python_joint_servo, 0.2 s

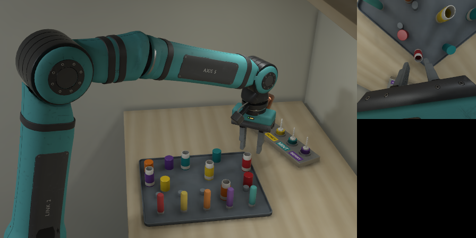R joints -41 8 104 0 69 -30, 557 426 82, 1 0 -100, -94 33 -1, 37. Camera 486 -692 823, -10 86 -51, 99 12 0
arm.servo_j([-0.711, 0.132, 1.807, -0.007, 1.196, -0.516])
arm.gripper.move(0.037)

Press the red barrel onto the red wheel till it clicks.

arm.servo_j([-0.714, 0.121, 1.823, -0.006, 1.194, -0.505])
